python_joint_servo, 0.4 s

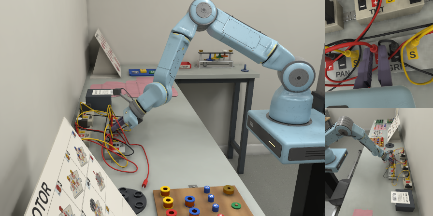R joints 19 56 28 104 33 -39 150, 720 7 59, 79 0 -61, 0 -100 0, 10. Torso joints 529. Base. Camera 711 1104 511, -14 -93 -33, -99 14 2
arm.servo_j([0.331, 0.983, 0.496, 1.823, 0.580, -0.681, 2.621])
arm.gripper.move(0.010)
torso.move(0.529)
base.move(0.000, 0.000, 0.000)

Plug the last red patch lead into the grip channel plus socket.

arm.servo_j([0.331, 0.998, 0.496, 1.814, 0.575, -0.684, 2.622])
arm.gripper.move(0.000)
